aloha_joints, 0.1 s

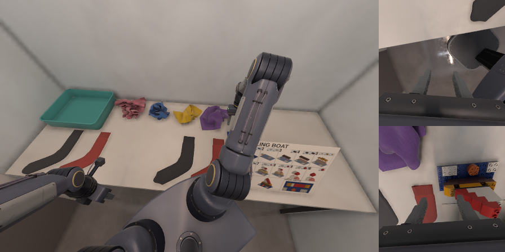R joints 40 33 -16 89 -9 57 -9, 299 -537 142, -20 14 -97, -60 -80 1, 60. L joints -29 14 -25 137 -26 35 -27, 293 198 201, 0 0 -100, -80 -60 0, 44. Torso joints 587. Base. Head -33 55. Camera 33 -40 811, 49 -31 -82, -54 -84 0
[-0.506, 0.241, -0.432, 2.386, -0.445, 0.613, -0.463, 0.40, 0.693, 0.569, -0.274, 1.555, -0.161, 1.002, -0.157, 0.55, 0.587, 0.000, 0.000, 0.000, -0.568, 0.954]

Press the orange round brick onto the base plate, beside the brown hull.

[-0.505, 0.241, -0.432, 2.386, -0.445, 0.612, -0.464, 0.40, 0.607, 0.449, -0.283, 1.713, -0.189, 0.950, -0.078, 0.55, 0.587, 0.000, 0.000, 0.000, -0.567, 0.954]
